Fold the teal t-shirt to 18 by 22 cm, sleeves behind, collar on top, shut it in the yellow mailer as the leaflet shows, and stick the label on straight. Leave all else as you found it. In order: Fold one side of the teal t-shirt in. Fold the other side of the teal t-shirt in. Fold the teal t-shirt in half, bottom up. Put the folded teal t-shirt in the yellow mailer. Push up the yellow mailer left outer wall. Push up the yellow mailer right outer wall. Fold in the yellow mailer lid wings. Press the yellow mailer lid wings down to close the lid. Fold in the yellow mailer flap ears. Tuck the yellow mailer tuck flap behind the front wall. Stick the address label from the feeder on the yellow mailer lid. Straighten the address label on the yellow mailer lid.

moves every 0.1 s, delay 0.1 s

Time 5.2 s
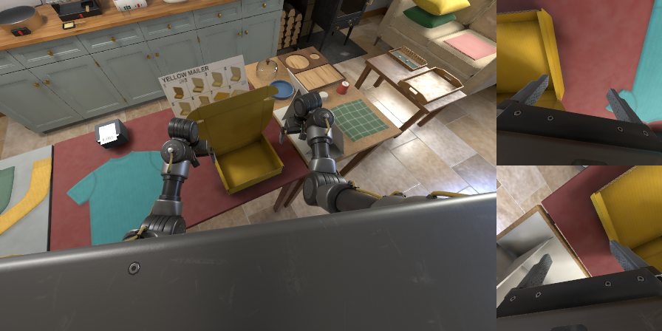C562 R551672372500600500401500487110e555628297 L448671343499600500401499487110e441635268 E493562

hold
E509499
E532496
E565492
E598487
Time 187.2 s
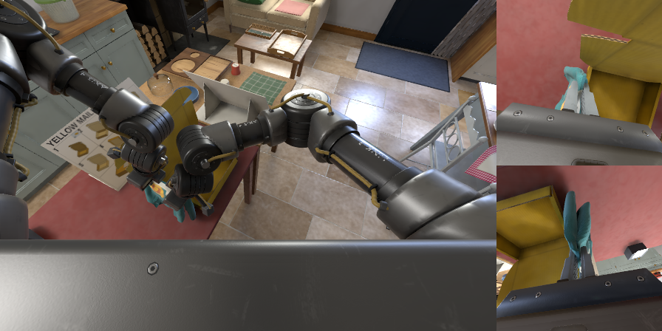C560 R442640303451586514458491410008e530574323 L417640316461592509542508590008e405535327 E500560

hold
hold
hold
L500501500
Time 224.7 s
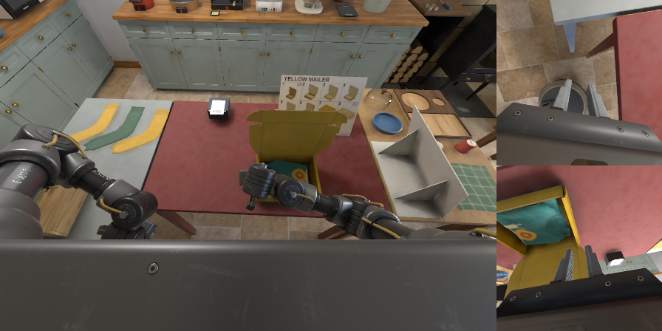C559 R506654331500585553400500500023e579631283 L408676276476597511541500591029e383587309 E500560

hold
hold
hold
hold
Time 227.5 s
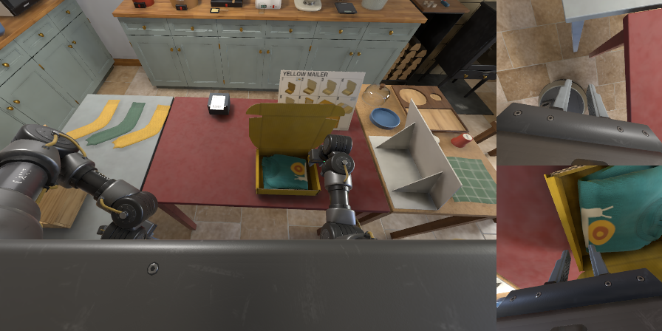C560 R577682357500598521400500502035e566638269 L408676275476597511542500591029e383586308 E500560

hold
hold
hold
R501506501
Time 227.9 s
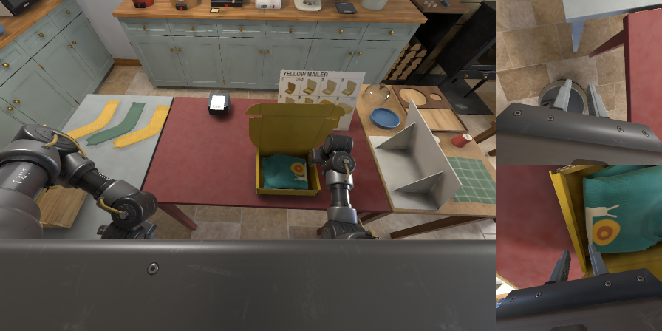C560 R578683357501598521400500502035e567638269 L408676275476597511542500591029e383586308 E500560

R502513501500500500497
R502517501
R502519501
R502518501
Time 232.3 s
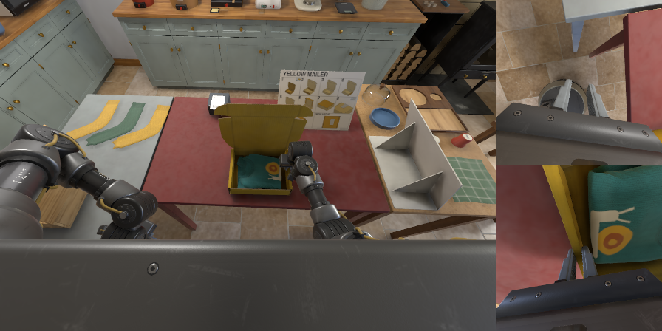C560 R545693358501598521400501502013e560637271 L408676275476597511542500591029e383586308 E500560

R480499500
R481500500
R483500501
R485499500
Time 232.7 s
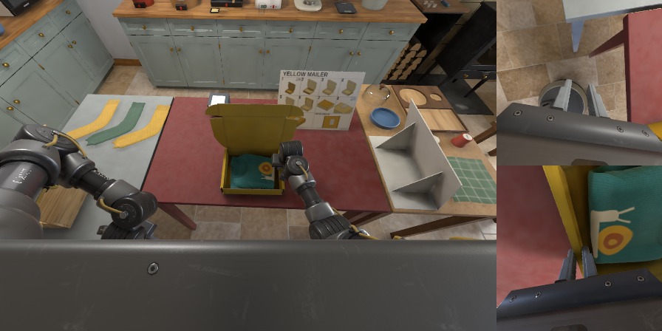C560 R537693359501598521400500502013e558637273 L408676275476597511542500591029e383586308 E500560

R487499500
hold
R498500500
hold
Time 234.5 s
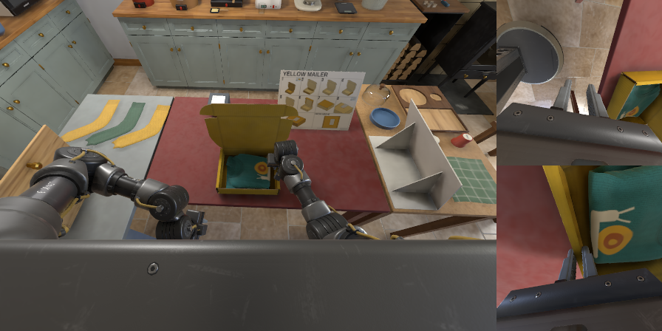C560 R534693359501598521400500502013e557636273 L466681291518595526510472595029e396605304 E500560

L580475544507479477500e516530480
L569470549506476478500e516531478
L557467555505473479500e517530476
L541467559503470481500e518528474
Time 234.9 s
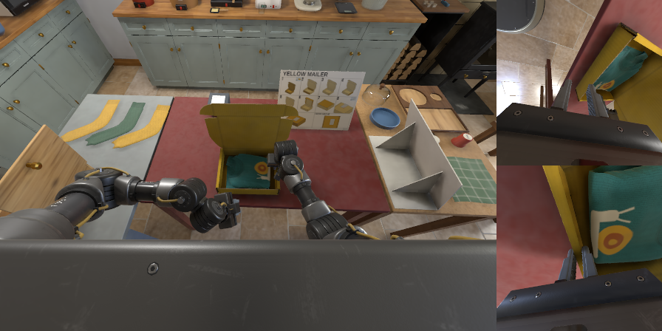C560 R534693359501598521400500502013e557636273 L492673308533585541475466591029e401614298 E500560

L524469560501469483500e517525474
L508474559500468485500e516523474
L491482556498468487500e514521475
L477491549496468489500e513517476
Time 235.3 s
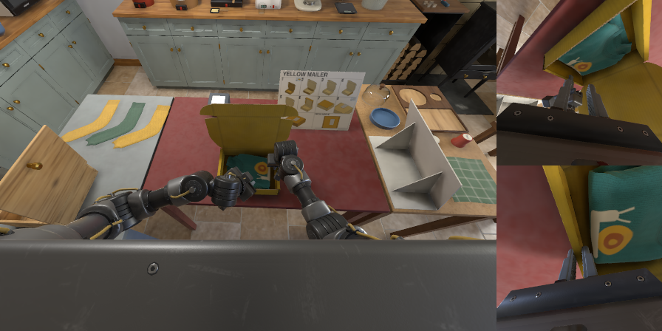C560 R534693359501598521400500502013e557636273 L500662331530578555432476570029e409627285 E500560

L467499542494469491500e511514478
L460507533493471493500e510512478
L456512524492474495500e507510479
L456516515492476496500e506508480
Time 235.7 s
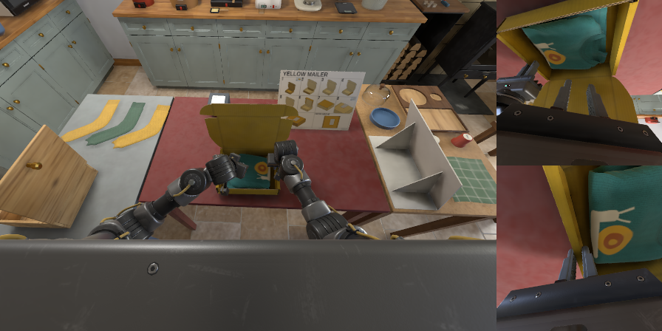C560 R534693359501598521400500502013e557636273 L487663347515581557407491537029e416634274 E500560

L459517509492479497500
L463518503493482498500
L469516500494485498500
L476513498495489499500
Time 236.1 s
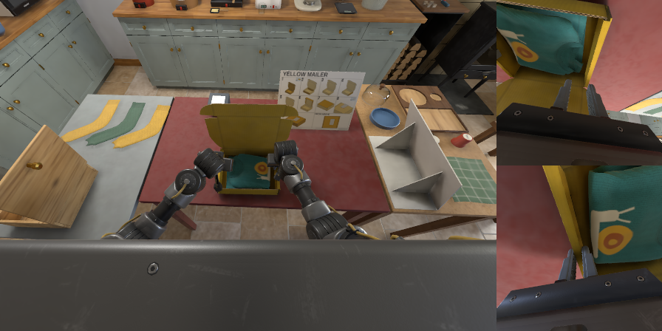C560 R534693359501598521400500502013e557636273 L470671350503587549400499508029e419638264 E500560

L486508498497493499500
L494503499
hold
hold
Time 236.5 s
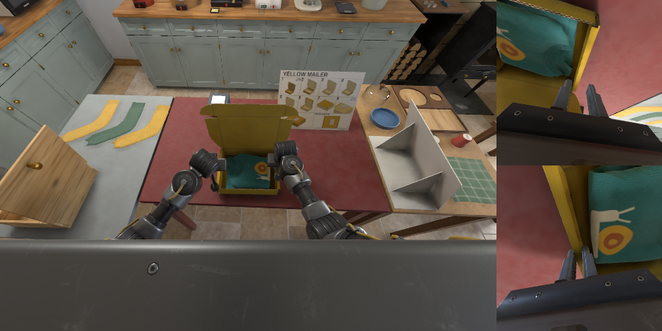C560 R534693359501598521400500502013e557636273 L466673350501588547400500502029e420639263 E500560

L504503506500500500504
L508508513500500500509
L513511518
L515512522500500500505e516497518
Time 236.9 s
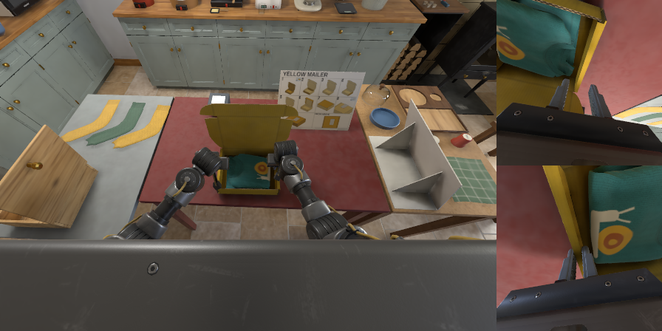C560 R534693359501598521400500502013e557636273 L469676354501588547400500502038e422638267 E500560

L516514524e519496519
L517515525500500500504e520494521
L517515525
L518515525500501500504
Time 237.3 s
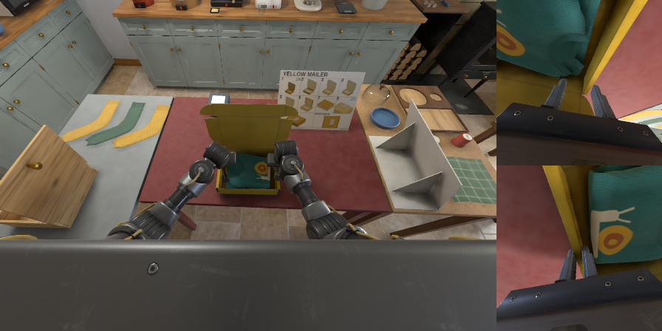C560 R534693359501598521400500502013e557636273 L475682363501588547400500501046e428636273 E500560

L516514524
L515513522500500500504
L514511519
L511509516
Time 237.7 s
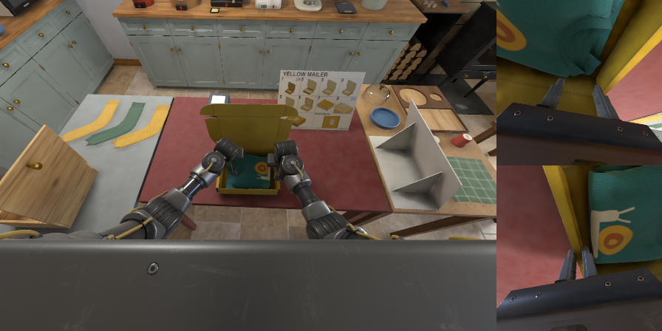C560 R534693359501598521400500502013e557636273 L482688374501589546400500502054e439631284 E500560

L506505509
hold
hold
hold
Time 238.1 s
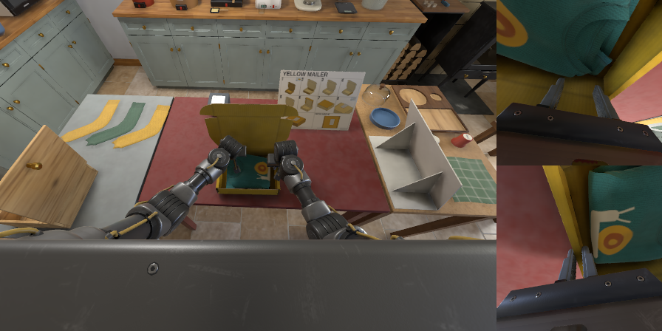C560 R534693359501598521400500502013e557636273 L483689377501588547400500502054e441630286 E500560

hold
L500506504
L501513508
L502516509
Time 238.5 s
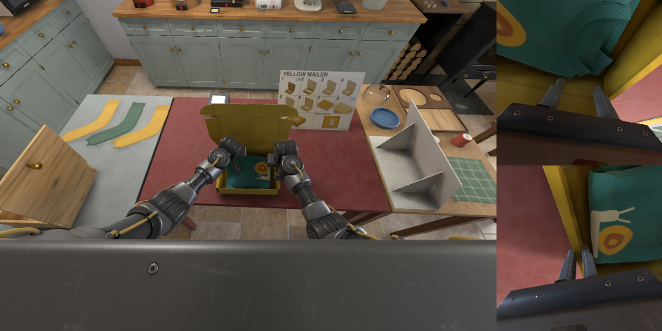C560 R534693359501598521400500502013e557636273 L483691378501588547400500502054e441630287 E500560

L502515508501500500500
L501509505
hold
hold
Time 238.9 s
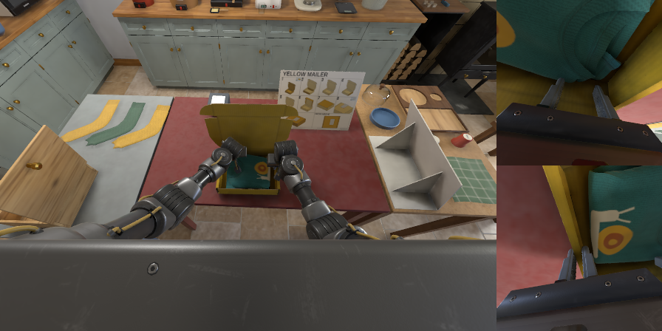C560 R534693359501598521400500502013e557636273 L484696380501588547400500502054e445627290 E500560

L500500499
hold
L500501500
L500503500
L500505500
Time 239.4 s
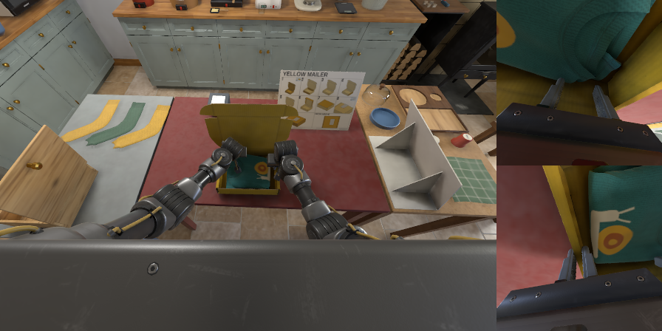C560 R534693359501598521400500502013e557636273 L484696380501588547400500502054e445627290 E500560

L501506499
L501506500
L500506500
L500506500499500500500
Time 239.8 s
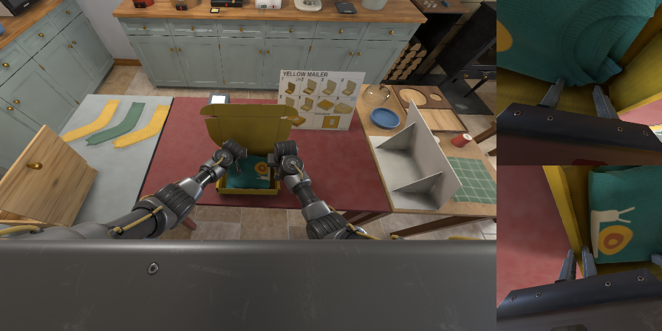C560 R534693359501598521400500502013e557636273 L484699380501588547400500502054e446627290 E500560

L500505500
L500505500
L499506499
L500506499
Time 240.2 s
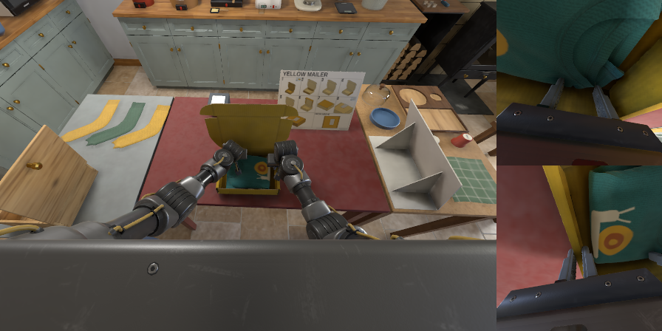C560 R534693359501598521400500502013e557636273 L484701380501588547400500502054e447626291 E500560

L500506500
L500506500
L500499499
hold
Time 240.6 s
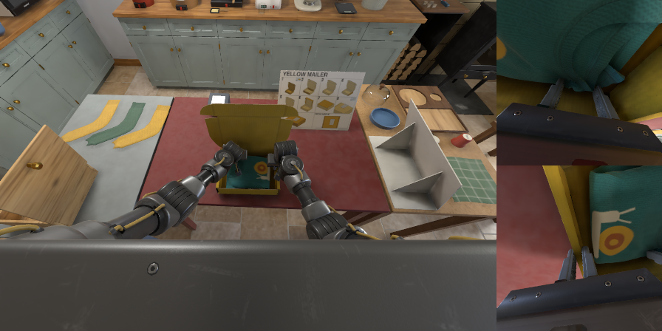C560 R534694359501598521400500502013e557636274 L484703381501588547400500502054e448626292 E500560

hold
hold
hold
hold
hold
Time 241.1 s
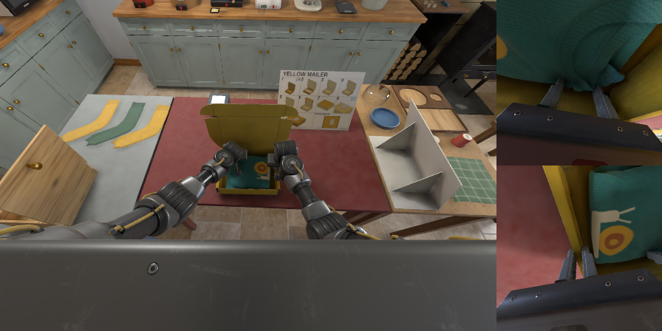C560 R534693359501598521400500502013e557636273 L484702380501588547400500502054e448626292 E500560

L500501498
L500501497
L500501497
L500501497
L499501496
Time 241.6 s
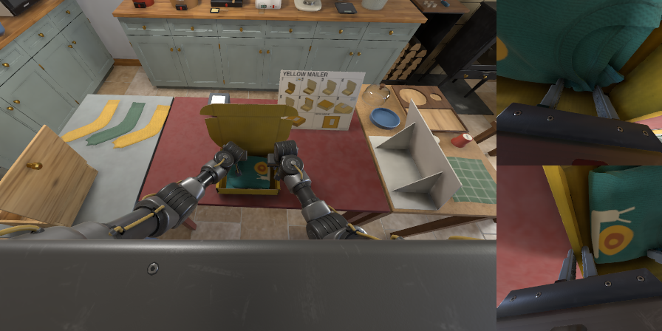C560 R534693359501598521400500502013e557636273 L484702380501588547400500502054e447626291 E500560

L499501495500501501500
L499501494
L500501494
L499501495
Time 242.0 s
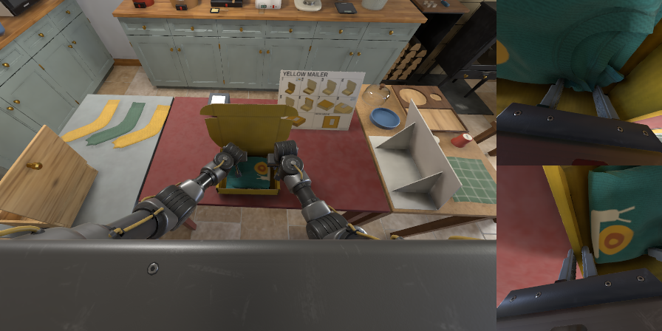C560 R534693359501598521400500502013e557636273 L484702378501588547400500502054e446628289 E500560

L499501495
L499501495
L500501496
L500501497
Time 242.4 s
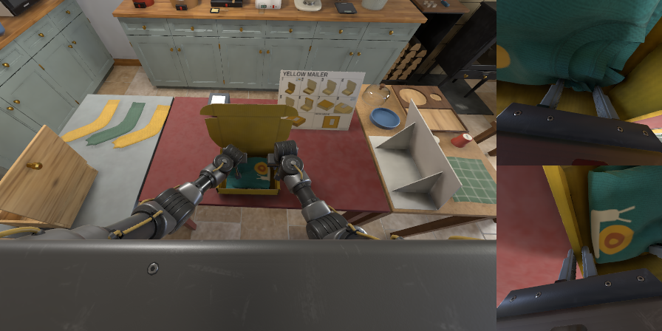C560 R534693359501598521400500502013e557636273 L484702376501588547400500502054e445629287 E500560

hold
L500501498
hold
hold
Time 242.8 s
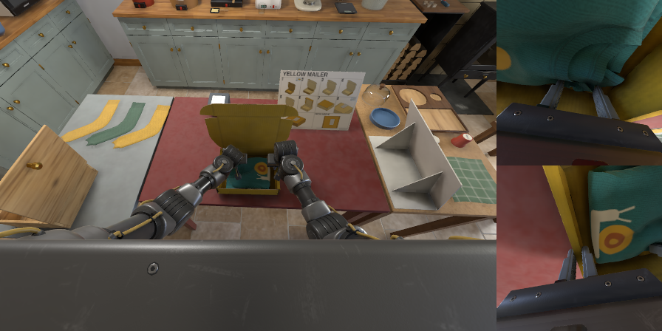C560 R534693359501598521400500502013e557636273 L484702375501588547400500502054e445629287 E500560

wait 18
L500497500
L500494501
L499490502500499500500
L499486502
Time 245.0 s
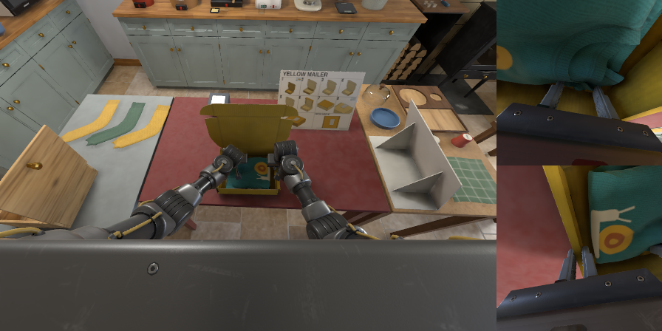C560 R534693359501598521400500502013e557636273 L484701375501588547400499502054e444629287 E500560

L499482500
L499480499
L497477498
L495474496
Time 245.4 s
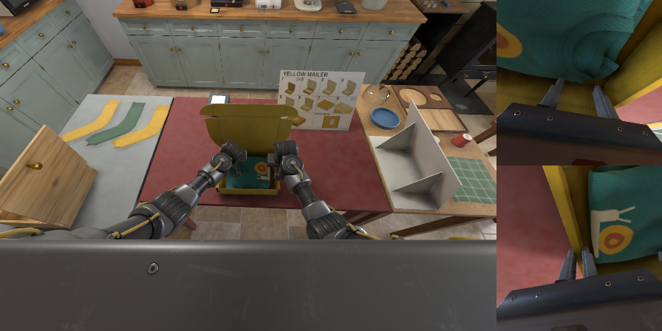C560 R534693359501598521400500502013e557636273 L484693375500588547400500502054e441630285 E500560

L492473494
L489473492
L485475490
L480477488
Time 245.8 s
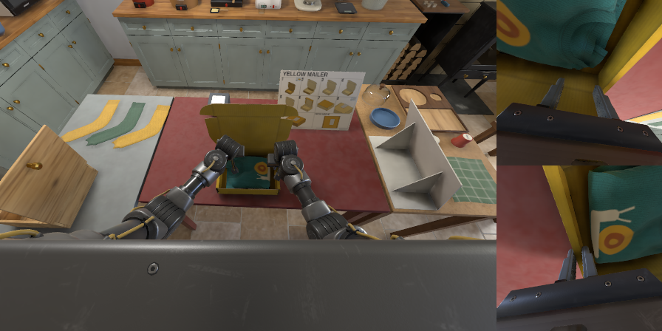C560 R534693359501598521400500502013e557636273 L481683373500588547400500502054e437632283 E500560

L478480487
L478482488
L486489492
R500500500 L494496497
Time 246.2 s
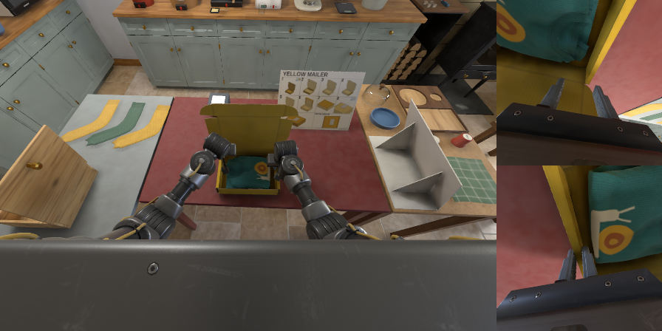C560 R534693359501598521400500502013e557636273 L473674368500588547400500502054e431635277 E500560

hold
hold
hold
hold
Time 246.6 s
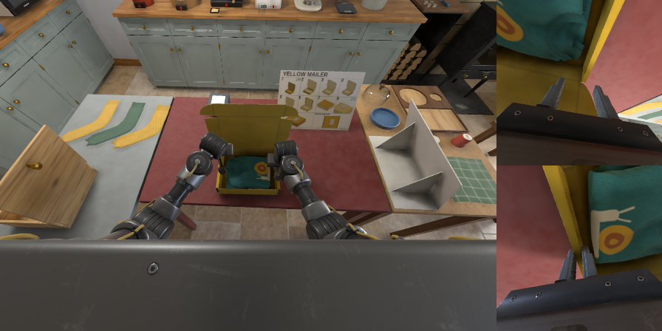C560 R534693359501598521400500502013e557636273 L471673367500588547400499502054e430635276 E500560

R500499499500500500518 L499499499501502499500
L498498498502503499500
R500497500501500500500 L498498498504504499500
R500495500501499500500 L497497498504505499497
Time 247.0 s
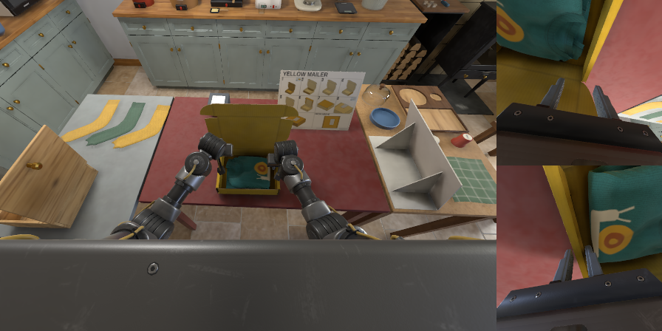C560 R534693359501598521400500502031e557636273 L471673367502587549400500505054e429636273 E500560

R500493499502499500500 L496497499504505499500
R500493499502499500500 L495496499504505500500
R500493499502499500500 L495497499504505500500
R500491500502499500500 L494496499505505499500
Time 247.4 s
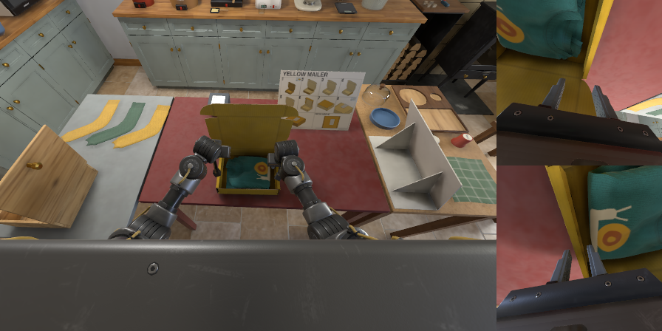C560 R534691358500597523400500501031e558637272 L469672366506585553401501511051e428637270 E500560

R500490500502499500500 L494496499505506499500
R500490500502499500500 L494496499505506499500
R500489500503499500500 L493495500505506499500e496502491
R500489500503499500505 L493495500504506499497
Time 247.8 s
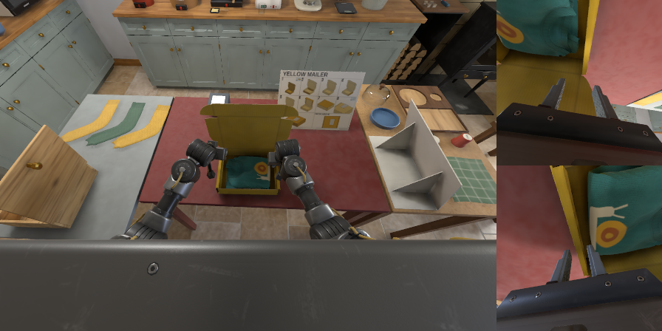C560 R534686358500596527400500499031e560637271 L467670366513580558402501520051e426639265 E500560

R500488500502499500500 L492494500505507499500
R500488500503498500506 L492495500506507498500
R502487501505495501500 L489495501506508497500
R503486500508493502500 L487493501507510497500
